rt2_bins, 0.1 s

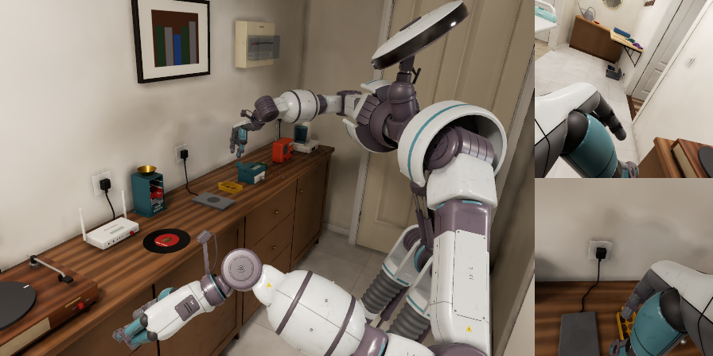R 489 -610 252, 25 7 -97, 33 -94 1, 21, tips 21 29 154, 22 87 154, 8 55 93. L 797 333 198, 71 -41 -57, -50 -87 0, 21, tips 21 -29 153, 22 -87 155, 8 -54 93. Base. Camera 656 960 771, -18 -91 -38, -98 18 5

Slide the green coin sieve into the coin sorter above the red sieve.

0 112 121 125 127 129 143 210 128 128 128 128 128 128 128 128 128 128 128 128 128 128 128 210 128 128 128 128 128 128 128 128 128 128 128 128
